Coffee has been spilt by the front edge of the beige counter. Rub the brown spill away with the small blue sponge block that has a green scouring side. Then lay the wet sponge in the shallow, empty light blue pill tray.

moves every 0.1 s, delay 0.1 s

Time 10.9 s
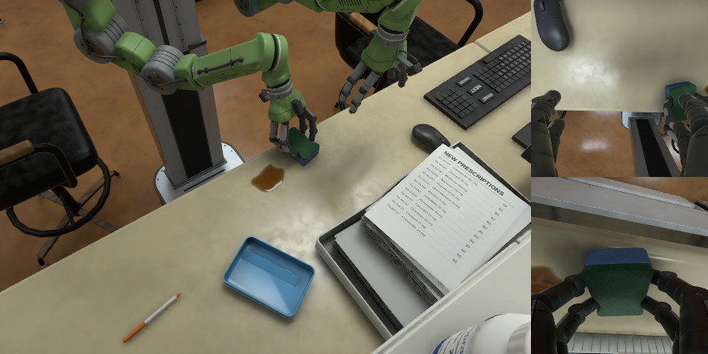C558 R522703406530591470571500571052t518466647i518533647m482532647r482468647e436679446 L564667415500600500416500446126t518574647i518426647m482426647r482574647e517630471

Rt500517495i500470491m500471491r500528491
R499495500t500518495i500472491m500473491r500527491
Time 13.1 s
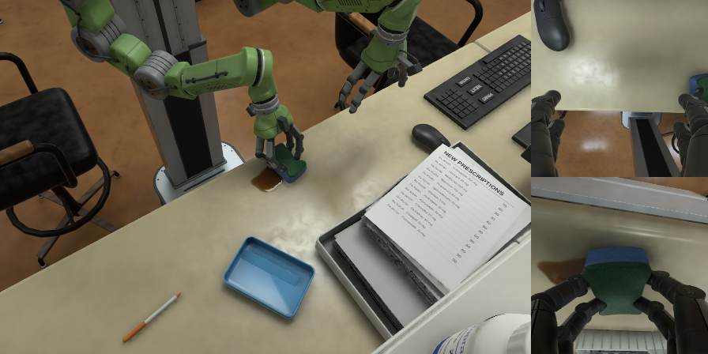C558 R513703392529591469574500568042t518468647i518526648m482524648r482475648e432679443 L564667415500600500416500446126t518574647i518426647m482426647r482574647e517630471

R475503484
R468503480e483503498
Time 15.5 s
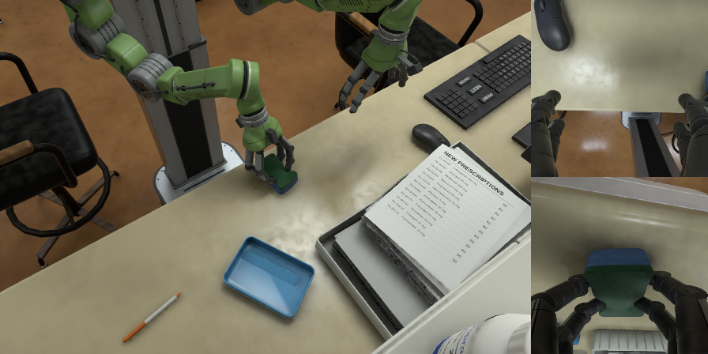C558 R505704383529590469574500568043t518469647i518527648m482525648r482474648e429680440 L564667416500600500416500446126t518574647i518426647m482426647r482574647e517630471

R467502479
R473502484
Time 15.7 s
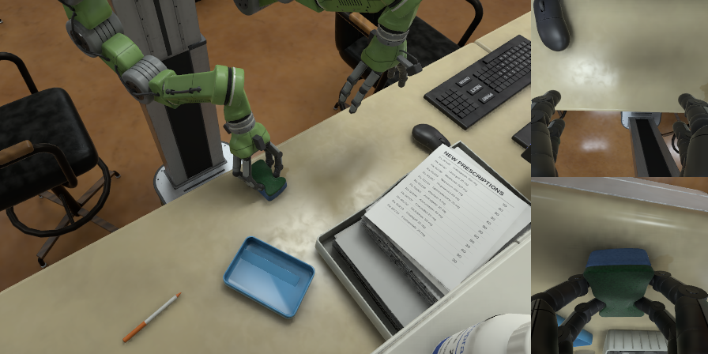C558 R498704379529590469574499568043t518469647i518527648m482525648r482474648e425681440 L564667415500600500416500446126t518574647i518426647m482426647r482574647e517630471

R481501489
R489495492
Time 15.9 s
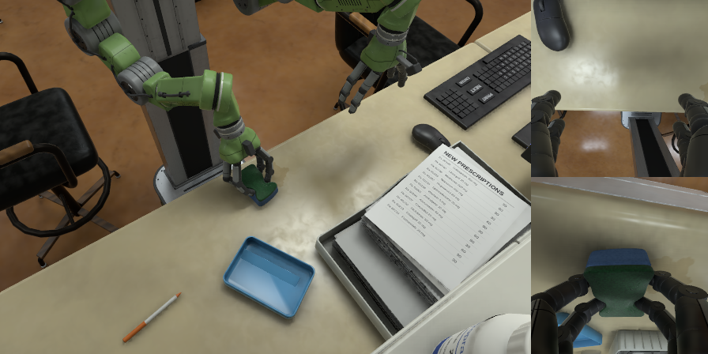C558 R493704376529590469574499568043t518469647i518527648m482525648r482474648e422682440 L563667415500600500416500446126t518574647i518426647m482426647r482574647e517630471

R496487491500499501500
R500476486
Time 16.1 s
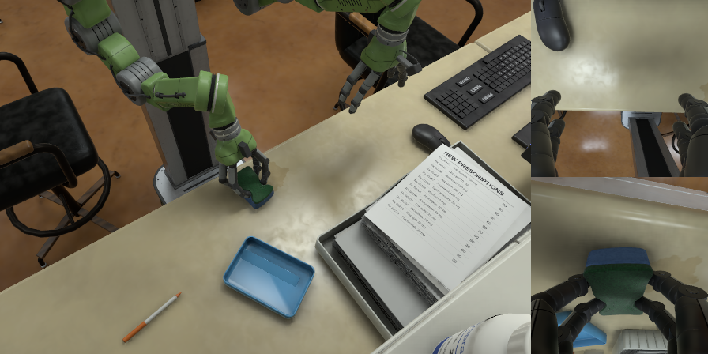C558 R492702374529591469574500568043t518469647i518527648m482525648r482474648e421681439 L564667415500600500416500446126t518574647i518426647m482426647r482574647e517630471

R502467480500498500500
R503469471500496500500
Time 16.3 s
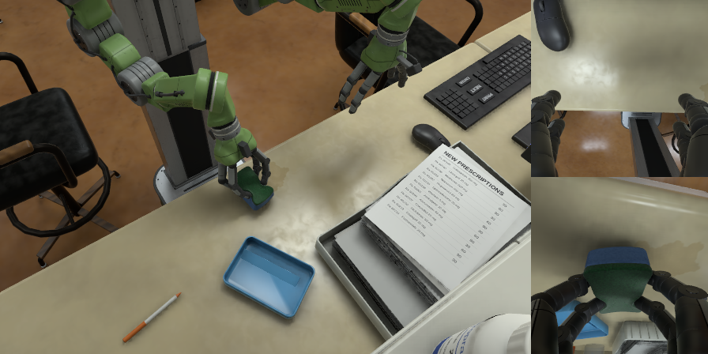C558 R492697371529591469573500569043t518469647i518527648m482525648r482474648e423679437 L564667415500600500416500446126t518574647i518426647m482426647r482574647e517630471

R505476461500495500500
R506486453500494500500
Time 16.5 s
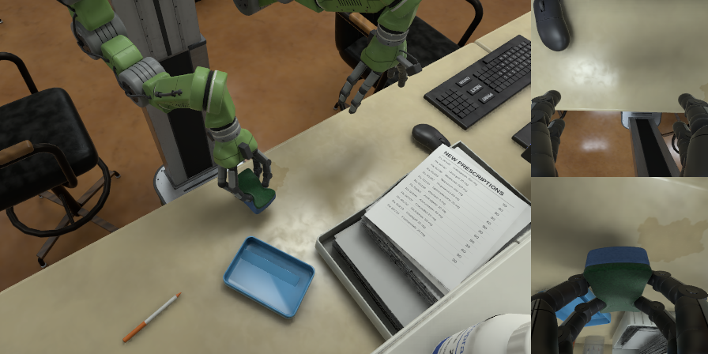C558 R493691364530591471570500571043t518469647i518527648m482525648r482474648e427674432 L564667415500600500416500446126t518574647i518426647m482426647r482574647e517630471

R507494449499493500500
R507499448499493499500
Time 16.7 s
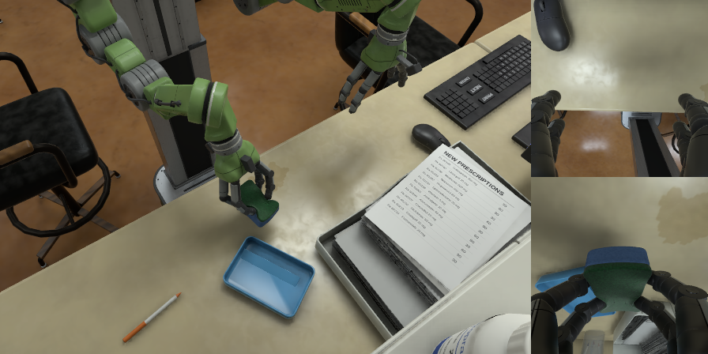C558 R495689354531591472567500574043t518469647i518527648m482525648r482474648e430670424 L564667415500600500416500446126t518574647i518426647m482426647r482574647e517630471

R507501448499493499500
R506503450499494499500
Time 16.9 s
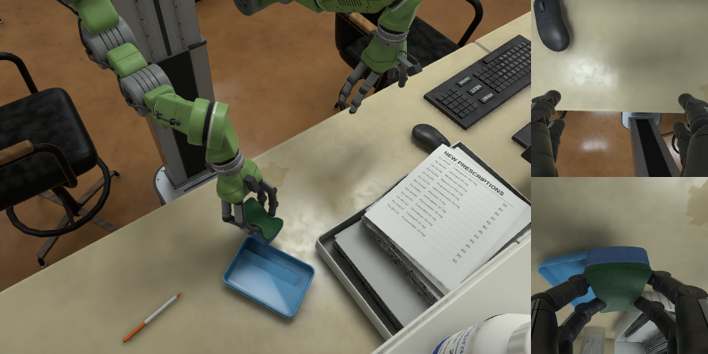C558 R496689343532591474563500578043t518469647i518527648m482525648r482474648e433666416 L564667415500600500416500446126t518574647i518426647m482426647r482574647e517630471

R506504453499494499500
R505504462499495499500
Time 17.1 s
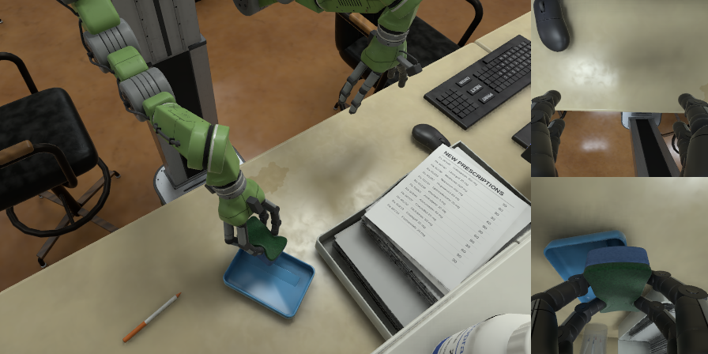C558 R498690332533591476559500581043t518469647i518527648m482525648r482474648e435661409 L564667415500600500416500446126t518574647i518426647m482426647r482574647e516630471

R503503473499497499500
R501502485499498499500
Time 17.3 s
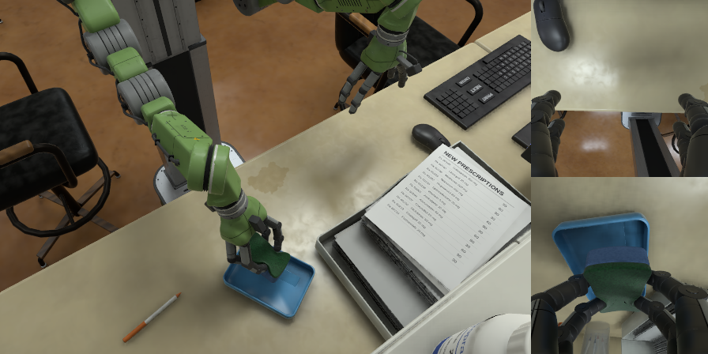C558 R499691324534591477556499583043t518469647i518527648m482525648r482474648e436656402 L564667415500600500416500446126t518574647i518426647m482426647r482574647e516630471

hold
hold
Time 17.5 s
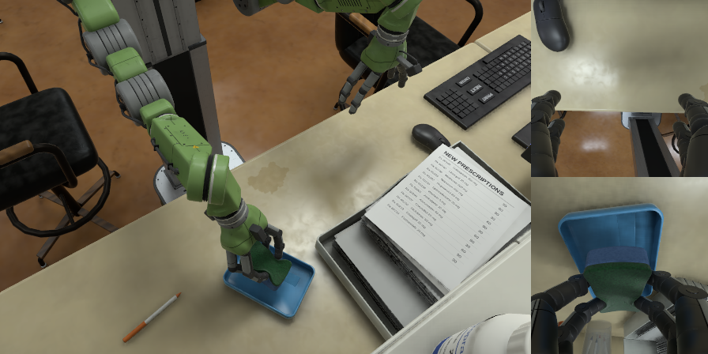C558 R499691321535591478555499583043t518469647i518527648m482525648r482474648e437653399 L564667415500600500416500446126t518574647i518426647m482426647r482574647e516630471

hold
hold
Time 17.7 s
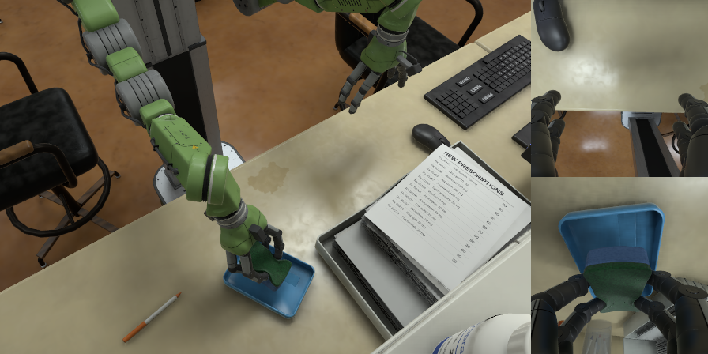C558 R499691322535591477555499583043t518469647i518527648m482525648r482474648e437654399 L563667415500600500416500446126t518574647i518426647m482426647r482574647e516630471

hold
hold
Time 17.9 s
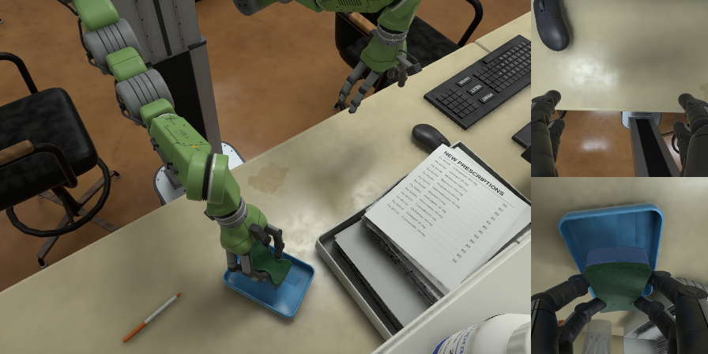C558 R499691322535591477555500583043t518469647i518527648m482525648r482474648e437654400 L563667415500600500416500446126t518574647i518426647m482426647r482574647e516630471

R499500501
hold
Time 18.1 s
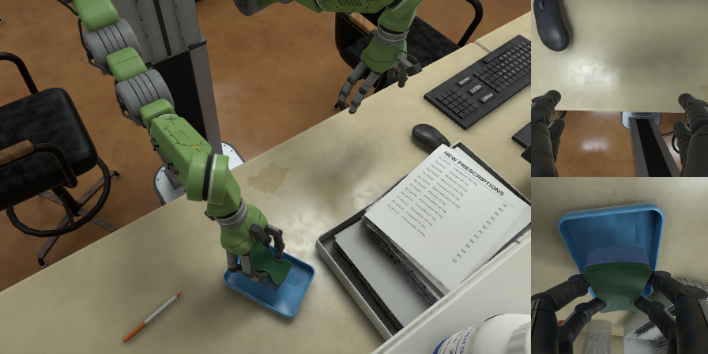C558 R500691322535591477555500583043t518469647i518527648m482525648r482474648e437654400 L564667415500600500416500446126t518574647i518426647m482426647r482574647e516630471

hold
hold
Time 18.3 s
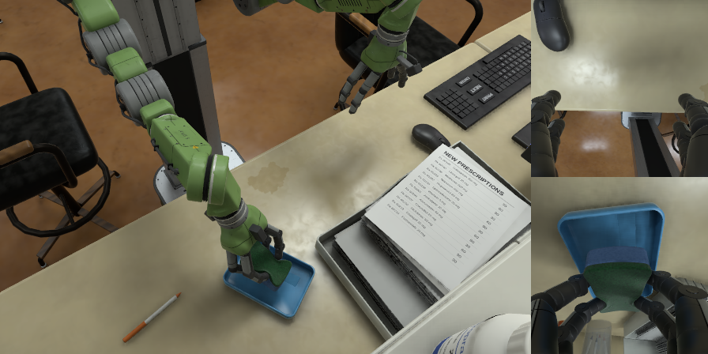C558 R499691322535591477555500583043t518469647i518527648m482525648r482474648e437654400 L564667415500600500416500446126t518574647i518426647m482426647r482574647e516630471

R501505499
R503512496499500500500
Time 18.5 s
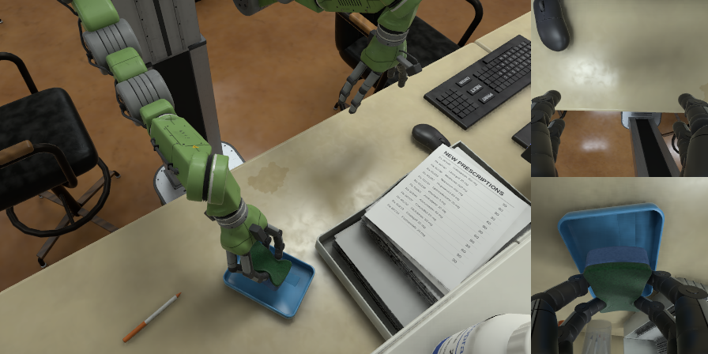C558 R500691321535591477555500583043t518469647i518527648m482525648r482474648e437654400 L563667415500600500416500446126t518574647i518426647m482426647r482574647e516630471

R504515495
R502515497
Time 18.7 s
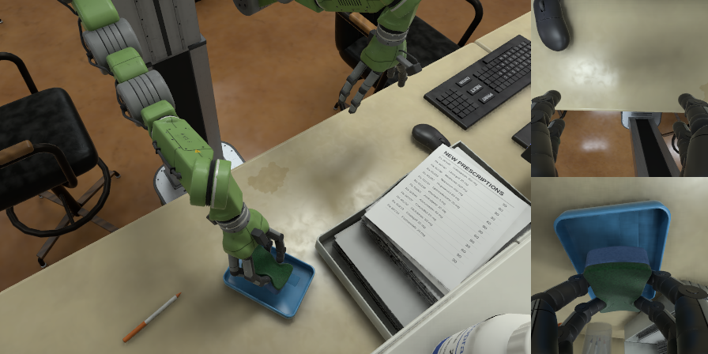C558 R501695320535591476555500583043t518469647i518527648m482525648r482474648e437654399 L563667415500600500416500446126t518574647i518426647m482426647r482574647e516630471

R500515500
R499512501
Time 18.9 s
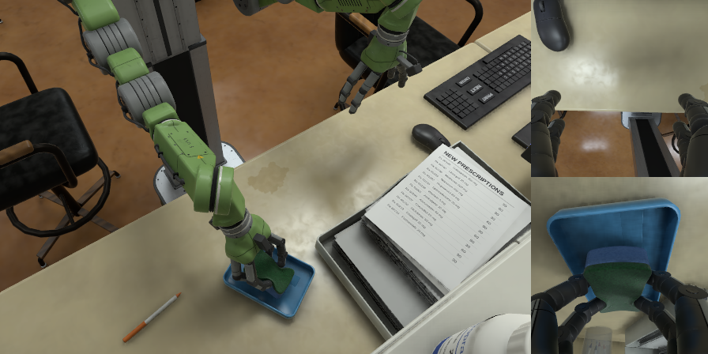C558 R501698319535591477555500583043t518469647i518527648m482525648r482474648e438654399 L564667415500600500416500446126t518574647i518426647m482426647r482574647e516630471

R499506502
hold
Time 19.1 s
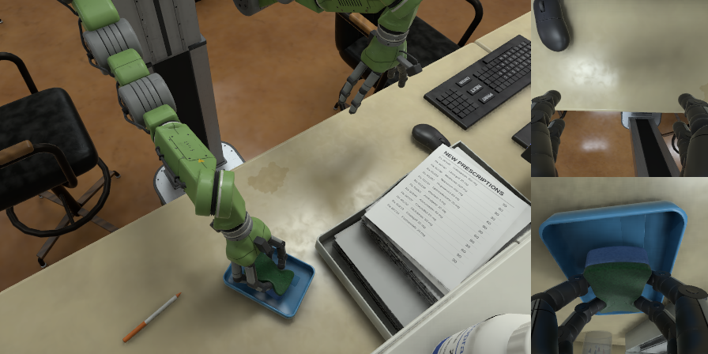C558 R501701319535591477555500583043t518469647i518527648m482525648r482474648e437656399 L564667415500600500416500446126t518574647i518426647m482426647r482574647e516630471

hold
R499500501
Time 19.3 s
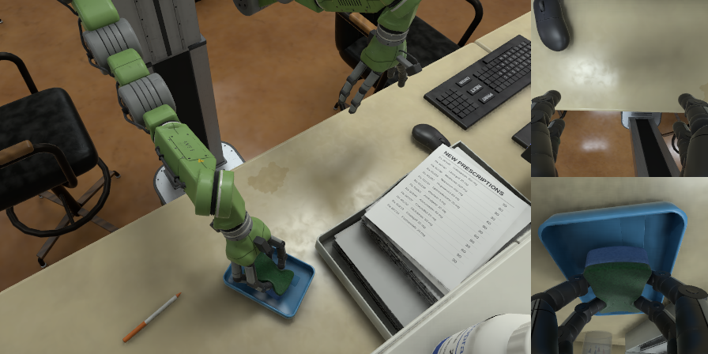C558 R501701320535590476555500583043t518469647i518527648m482525648r482474648e437656399 L563667415500600500416500446126t518574647i518426647m482426647r482574647e516630471

Rt500503499r500505499
R499499501t500499499i500499499m500501499r500499499
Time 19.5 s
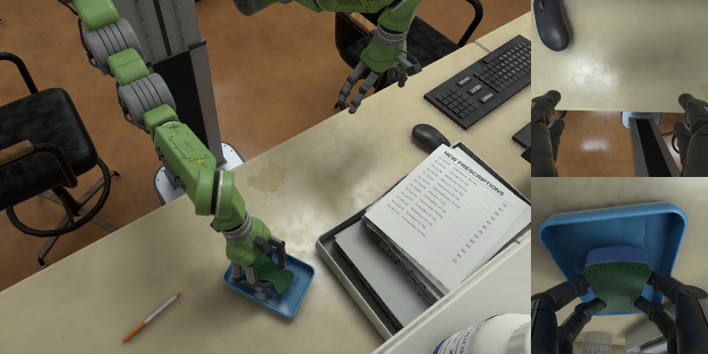C558 R501701320535590476555500583043t518469647i518527648m482525648r482474648e437656399 L563667415500600500416500446126t518574647i518426647m482426647r482574647e516630471

R498497501t500491500i500511500m500514500r500487500
R498495501t500486500i500519499m500521499r500480499
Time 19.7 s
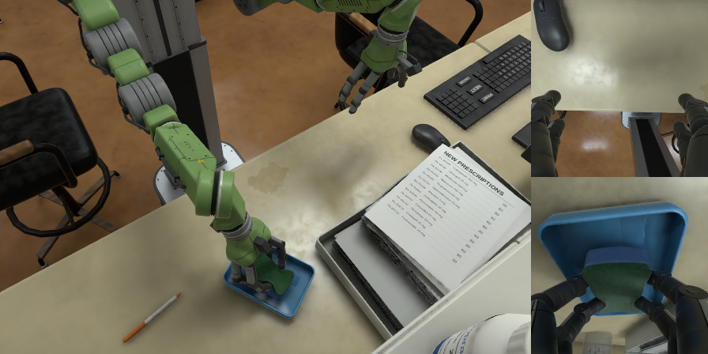C558 R501701319535591476555500583047t518466647i518529648m482527648r482472648e437656399 L564667415500600500416500446126t518574647i518426647m482426647r482574647e516630471

R499494501t500487500i500517499m500520499r500482499
R499492502t500492499i500512498r500487498
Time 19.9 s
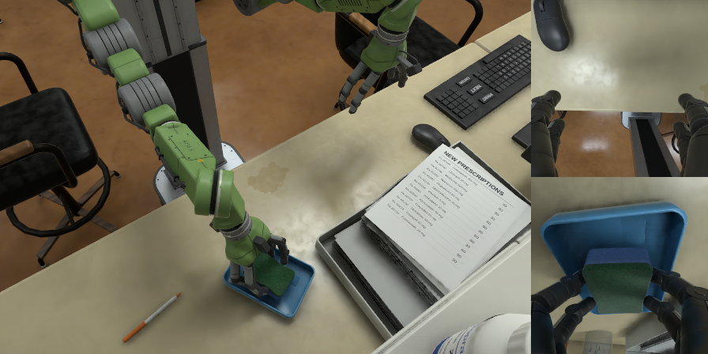C558 R501700319535590476555500583068t518457647i518541648m482540647r482459648e437656399 L564667415500600500416500446126t518574647i518426647m482426647r482574647e516630471

R499490502t500498499i500505499m500505499r500495499
R498485503i500501500
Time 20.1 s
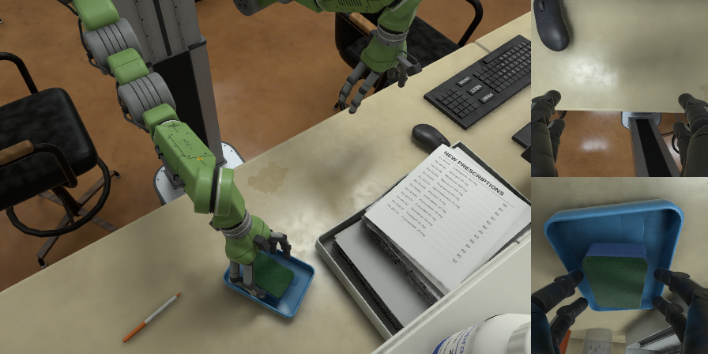C558 R501698320535590476555500583080t518452647i518548647m482548647r482452647e437655399 L564667415500600500416500446126t518574647i518426647m482426647r482574647e516630471

R497479504r500501500
R493471509
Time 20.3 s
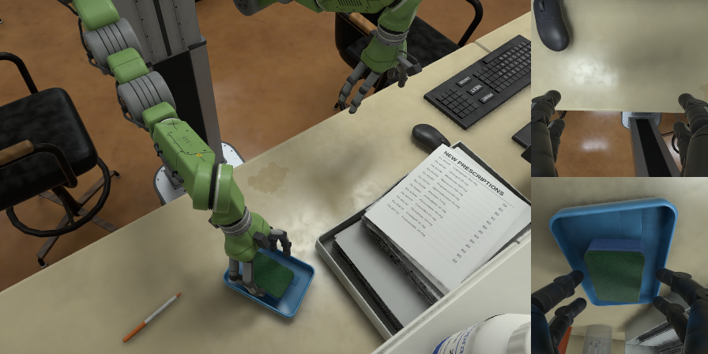C558 R501695320535590476555500583079t518453646i518548647m482548646r482451646e437655399 L564667415500600500416500446126t518574647i518426647m482426647r482574647e516630471

R489465515e496490505
R484464521e493494509
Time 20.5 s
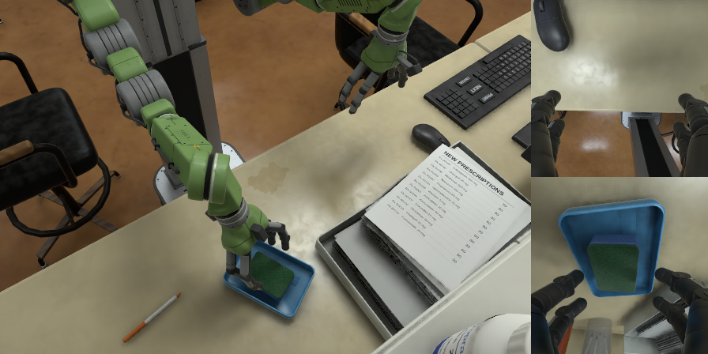C558 R499689322535590476555500583079t518453646i518548647m482548646r482452646e437654400 L564667415500600500416500446126t518574647i518426647m482426647r482574647e516630471

R481468525
R483477522
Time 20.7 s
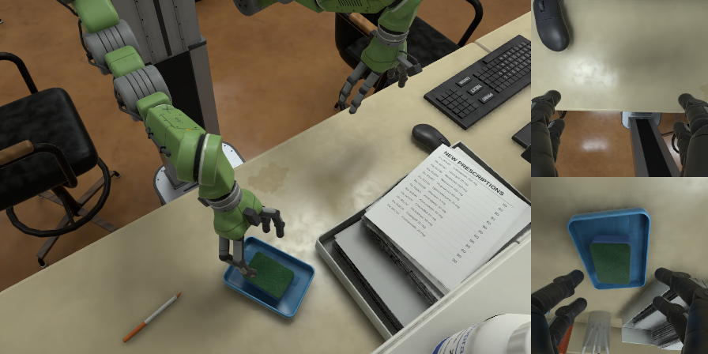C558 R496681326536590476555501583079t518453646i518548647m482548646r482452646e435653402 L564667415500600500416500446126t518574647i518426647m482426647r482574647e516630471

R488485516
R493492508
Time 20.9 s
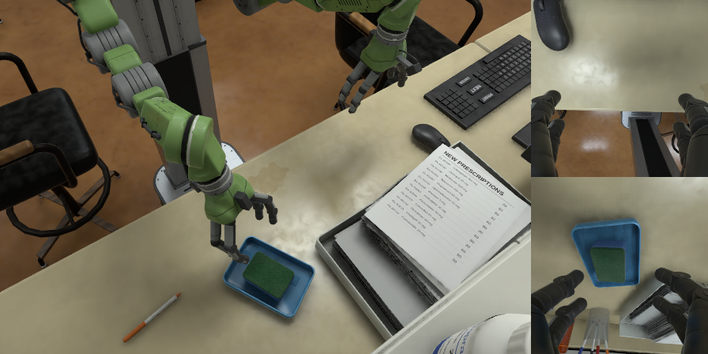C558 R493677331536590475556501583079t518453646i518548647m482548646r482452646e433654405 L563666415500600500416500446126t518574647i518426647m482426647r482574647e516630471

hold
hold
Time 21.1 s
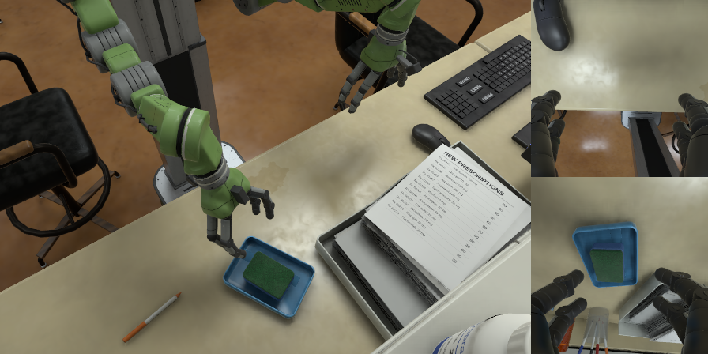C558 R492676332536590476555500583079t518453646i518548647m482548646r482452646e433654406 L563667415500600500416500446126t518574647i518426647m482426647r482574647e517630471

hold
R499499502
